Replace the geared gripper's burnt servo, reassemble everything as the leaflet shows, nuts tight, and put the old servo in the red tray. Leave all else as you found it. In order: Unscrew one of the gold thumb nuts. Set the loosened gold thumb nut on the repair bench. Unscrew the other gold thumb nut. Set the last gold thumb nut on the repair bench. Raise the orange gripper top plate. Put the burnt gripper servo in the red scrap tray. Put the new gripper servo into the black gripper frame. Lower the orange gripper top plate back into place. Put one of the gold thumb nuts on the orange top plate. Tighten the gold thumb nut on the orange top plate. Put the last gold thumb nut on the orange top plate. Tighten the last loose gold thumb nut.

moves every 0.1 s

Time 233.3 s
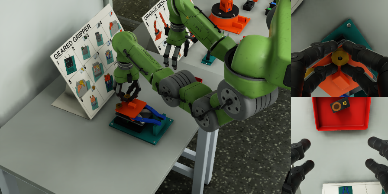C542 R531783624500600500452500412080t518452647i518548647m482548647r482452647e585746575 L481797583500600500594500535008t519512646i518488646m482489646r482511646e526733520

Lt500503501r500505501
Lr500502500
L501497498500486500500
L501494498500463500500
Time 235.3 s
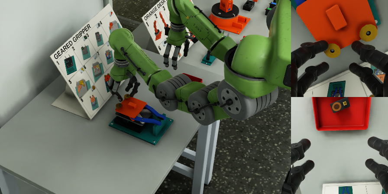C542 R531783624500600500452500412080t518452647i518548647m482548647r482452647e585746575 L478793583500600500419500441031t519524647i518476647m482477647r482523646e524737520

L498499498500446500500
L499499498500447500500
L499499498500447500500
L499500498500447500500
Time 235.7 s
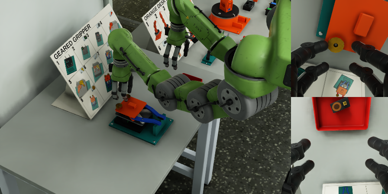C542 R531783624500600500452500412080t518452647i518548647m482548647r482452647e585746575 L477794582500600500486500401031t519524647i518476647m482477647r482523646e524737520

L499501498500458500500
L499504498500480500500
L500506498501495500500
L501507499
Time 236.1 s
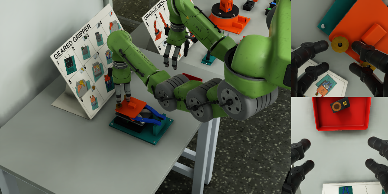C542 R531783624500600500452500412080t518452647i518548647m482548647r482452647e585746575 L477796582500600500515500401031t519524647i518476647m482477647r482523646e523738520

L501505498t500494500i500505500m500505500r500495500
L501502498
Lt500494500i500505500m500505500
Lt500498500i500501500m500502500r500499500
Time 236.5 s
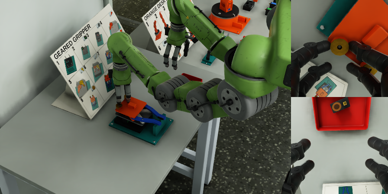C542 R531783624500600500452500412080t518452647i518548647m482548647r482452647e585746575 L477797582500600500515500401022t519519647i518480647m482481647r482518646e523738520

Lt500486494i500519492m500519492r500482492
Lt500475487i500535481m500534481r500467482
Lt500472485i500538478m500535479r500465479
Lt500474487i500536481m500521488r500478488
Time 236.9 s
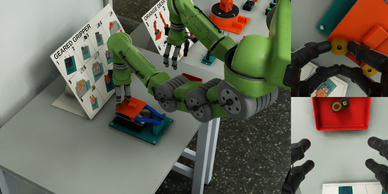C542 R531783624500600500452500412080t518452647i518548647m482548647r482452647e585746575 L477797582500600500514500401018t519516646i518482645m482495641r482505640e523738520

Lt500477489i500532484m500518491r500482491
Lt499479491i500530486m500516493r500485493
Lt499481492i500528488m500514494r500487494
Lt500483493i500525490m500511495r500489495
L500498499t500485494i500522491m500508496r500492496
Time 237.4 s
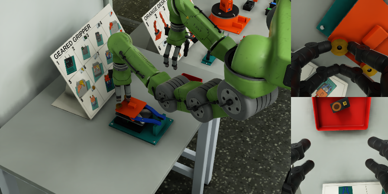C542 R531783624500600500452500412080t518452647i518548647m482548647r482452647e585746575 L477797582500600500514500401018t518517646i518482646m482495642r482506642e523738520

L500498500t500487495i500518493m500505498r500495498
Lt500489496i500514495m500501499r500498499
L501498499t500491497i500511497m500499501r500501501
Lt500492497i500508497m500497501r500503501
Lt500494498i500507498m500496502r500504502
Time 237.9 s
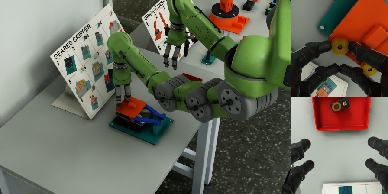C542 R531783624500600500452500412080t518452647i518548647m482548647r482452647e585746575 L477797582500600500514500401019t518518647i518482646m482493643r482507643e523738520

L501498500500503500500t500493497i500508497m500498500r500502501
L501498502500521500500t500487495i500516494m500506497r500494497
L501499505500540500500t500480491i500524489m500516492r500484492
L502498506500550500500t500480491i500525488m500516492r500484492
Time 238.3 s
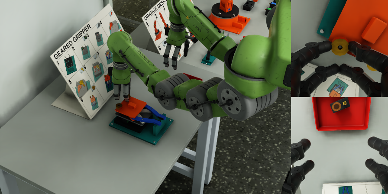C542 R531783624500600500452500412080t518452647i518548647m482548647r482452647e585746575 L477797584500600500484500401019t518518647i518483646m482494642r482506642e523736521

L504498506500551500500t500479491i500525488
L505498505500551500500
L506498504501551500500
L507498503501551500500
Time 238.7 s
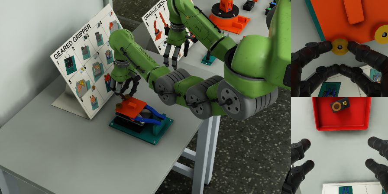C542 R531783624500600500452500412080t518452647i518548647m482548647r482452647e585746575 L479797587500600500420500441018t519517646i518483646m482495642r482506642e524734523

L508498502500547500500
L505498500500530500500
L502498499500511500500
L501498499
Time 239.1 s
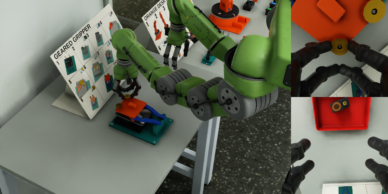C542 R531783624500600500452500412080t518452647i518548647m482548647r482452647e585746575 L481797587500600500402500482018t519517646i518483646m482495642r482506642e525734524

hold
L501498499500503500500
L504498499500521500500
L507498499500537500500
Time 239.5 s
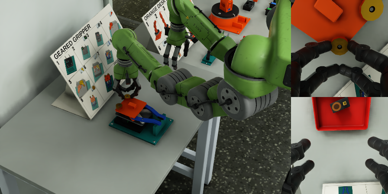C542 R531783624500600500452500412080t518452647i518548647m482548647r482452647e585746575 L481797588500600500400500495018t519517646i518482646m482495642r482506642e525734524

L506498498500528500500
L503498498500511500500
hold
hold
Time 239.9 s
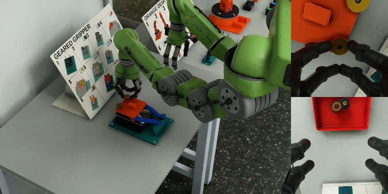C542 R531783624500600500452500412080t518452647i518548647m482548647r482452647e585746575 L482797587500600500402500520018t519517646i518482646m482495642r482506642e526735523

L504498497500522500500
L506498496500540500500
L505498497500530500500
hold
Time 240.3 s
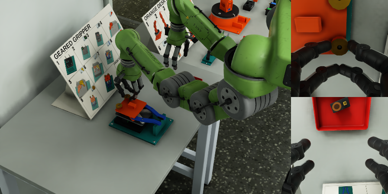C542 R531783624500600500452500412080t518452647i518548647m482548647r482452647e585746575 L484797587500600500416500554019t520517646i518482646m482495642r482506642e527736522

hold
L502498500
L503498500500504500500t499481492i500527488
L505498498500521500500
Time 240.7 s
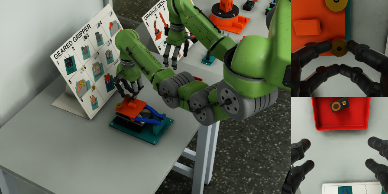C542 R530783624500600500452500412080t518452647i518548647m482548647r482452647e585746575 L483797586500600500418500557018t520516646i518482646m482495642r482506642e527736522

L507498496501537500500
L506498497501528500500
L505498499500511500500
hold
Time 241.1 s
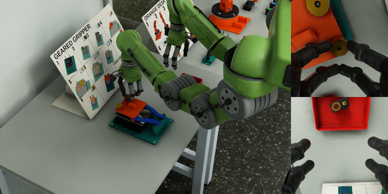C542 R530783624500600500452500412080t518452647i518548647m482548647r482452647e585746575 L485797585500600500444500583018t520516647i518482646m482495642r482506642e528737521

hold
L503499497500521500500i501527488
L504499494500539500500i501527488
L503499495500529500500t498482492i501527488
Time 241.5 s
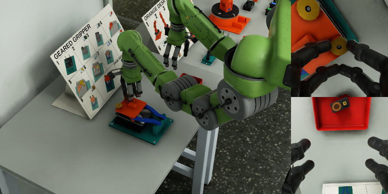C542 R531783624500600500452500412080t518452647i518548647m482548647r482452647e585746575 L486797585500600500469500595018t520516647i518481647m482495642r482506642e529738520

L501499497500511500500i502528487
Li502528487
Li502528487
Li502528487
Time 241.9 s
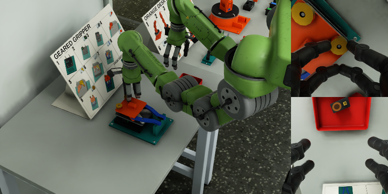C542 R531783624500600500452500412080t518452647i518548647m482548647r482452647e585746576 L486797584500600500478500597018t520516647i518482647m482495642r482506642e529738520

L501499498i502528487
Lt499490496i501515495m500507497r500493497
Lt500499500i500500501m500501500r500499500
Lt500501500i500499500m500499500r500501500
Lt500501500i500498500m500498500r500502500
Lt500502499i500498499
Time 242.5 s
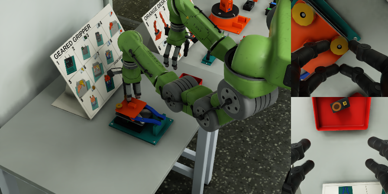C542 R531783624500600500452500412080t518452647i518548647m482548647r482452647e585746575 L486797584500600500478500598023t520519647i518479647m482492642r482508643e529738519

Lt500502500m500498500r500502500
Lt499506499i500494499m500490502r500510502
Lt499505500i500493500m500488503r500512503
Lt499503500i500493500m500488503r500512503
Li500493500m500492502r500508502
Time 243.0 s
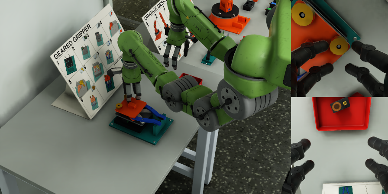C542 R531783624500600500452500412080t518452647i518548647m482548647r482452647e585746575 L486797584500600500479500598031t519524647i518477646m482482645r482518645e529738519

L501496498i500494501
L501491498i500494501m500497501r500503501
L500481496t500505500i500489501m500492501r500508501
L499468493t500511500i500484500m500487501r500513501
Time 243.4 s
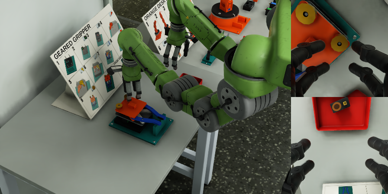C542 R531783624500600500452500412080t518452647i518548647m482548647r482452647e585746575 L486793584500600500479500598038t519525647i518471647m482477646r482524646e529737519

L495469481t500516500i500485500m500483500r500517500
L490482464t500518500i500486500m500481500r500518500
L487493452t500514500i500490500m500485500r500515500
L485497449i500495500m500490500
